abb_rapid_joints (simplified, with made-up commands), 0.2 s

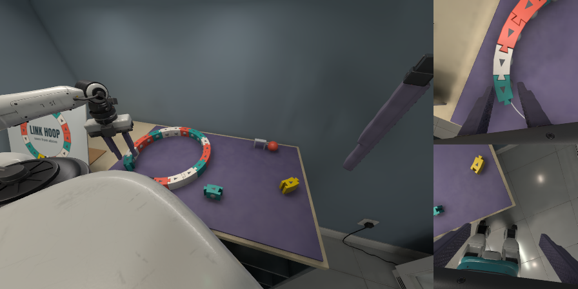R joints 135 18 -98 90 -47 97 -108, 371 -42 336, 0 0 -100, 0 -100 0, 128. L joints 82 125 -87 106 -87 85 45, 162 626 72, 0 0 -100, 90 -43 0, 44. Torso joints 389. Base. Head 46 40. Camera 129 61 488, 53 55 -64, 72 -70 0
T_ROB_R: MoveAbsJ [135.1,18.2,-97.7,90.2,-47.2,96.9,-108.2], v10, fine, tool0;
T_ROB_R: g_MoveTo 128.0;
T_ROB_L: MoveAbsJ [81.8,125.4,-87.5,105.6,-86.7,84.8,44.9], v10, fine, tool0;
T_ROB_L: g_MoveTo 44.0;
Set_torso [388.9];
Set_base [0.0,0.0,0.0];
Set_head [45.9,40.1];

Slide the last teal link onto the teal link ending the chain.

T_ROB_L: MoveAbsJ [81.0,122.1,-83.9,107.0,-86.1,87.3,40.8], v200, fine, tool0;
